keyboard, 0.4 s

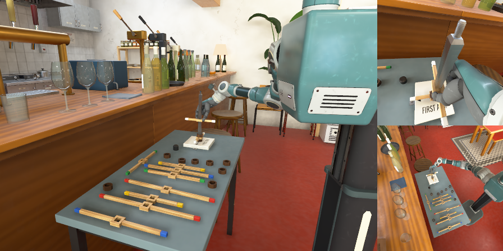R 70 327 1288, -31 90 -29, -65 2 76, 22, tips 15 21 124, 15 72 125, 6 45 64, -10 43 57, -22 42 52. Base. Camera 1215, 0 28 96, 100 -1 0

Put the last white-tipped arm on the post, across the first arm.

> f61 x15 thumb 1 0 0 middle 0 0 1
